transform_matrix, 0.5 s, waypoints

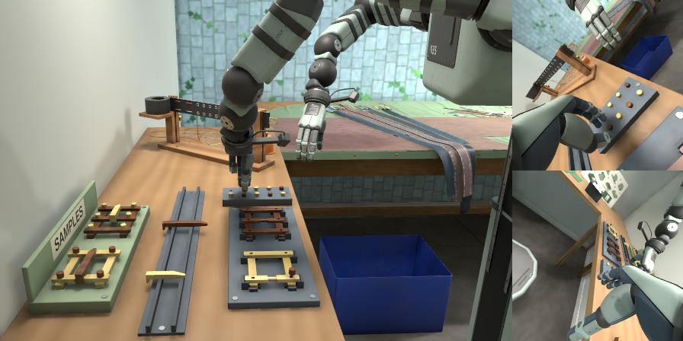R 328 -209 68, -1 0 -100, 36 93 -1, 81, tips 13 -10 103, 18 89 104, 3 90 105, -11 90 102. L 489 -36 48, 0 0 -100, -8 100 0, 16, tips 13 -25 104, 20 -54 106, 5 -53 105, -8 -34 55. Base. Camera 440 859 399, 3 -94 -34, -100 -3 1
right matrix: -0.934 0.356 -0.012 0.328 0.356 0.934 -0.002 -0.209 0.011 -0.006 -1.000 0.068; gripper: 0.081; thumb: 0.013 -0.010 0.103; index: 0.018 0.089 0.104; middle: 0.003 0.090 0.105; ring: -0.011 0.090 0.102
left matrix: -0.997 -0.078 -0.004 0.489 -0.078 0.997 -0.001 -0.036 0.004 0.000 -1.000 0.048; gripper: 0.016; thumb: 0.013 -0.025 0.104; index: 0.020 -0.054 0.106; middle: 0.005 -0.053 0.105; ring: -0.008 -0.034 0.055
base: 0.000 0.000 0.000

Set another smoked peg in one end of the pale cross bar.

right matrix: -0.934 0.356 -0.012 0.328 0.356 0.935 -0.002 -0.208 0.011 -0.007 -1.000 0.068
left matrix: -0.997 -0.078 -0.001 0.492 -0.078 0.997 -0.003 -0.045 0.001 -0.003 -1.000 0.041; middle: 0.005 -0.053 0.106
